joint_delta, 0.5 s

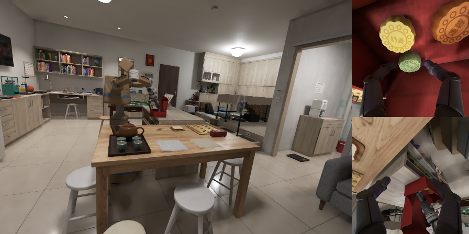R joints 119 47 -117 115 -51 10 11, 424 -212 141, 22 37 -90, -86 51 0, 89, tips 0 -53 146, 0 53 147. L joints 101 -8 -122 73 -59 -4 85, 505 59 30, 37 2 -93, -5 100 0, 61, tips 0 39 146, 0 -38 146. Torso joints 457. Base. Camera 444 -1856 386, 14 97 -19, 99 -12 9

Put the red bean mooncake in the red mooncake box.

R500500500501500500500501t500501500i500500500 L537512528534470513513501t500500500i500499500 B500500500
